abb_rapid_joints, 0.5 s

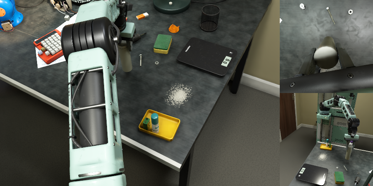R joints -38 65 -9 52 5 52 16, 829 277 159, 20 6 -98, 28 -96 0, 42. Torso joints 687. Camera 194 -252 885, 50 38 -78, 52 -85 -8
MoveAbsJ [-38.0,64.9,-9.0,52.0,5.3,51.7,16.2], vmax, fine, tool0;
g_MoveTo 42.3;
Set_torso [686.9];

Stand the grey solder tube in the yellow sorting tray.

MoveAbsJ [-35.4,46.4,-8.4,83.7,4.8,38.5,10.8], vmax, fine, tool0;
g_MoveTo 32.8;
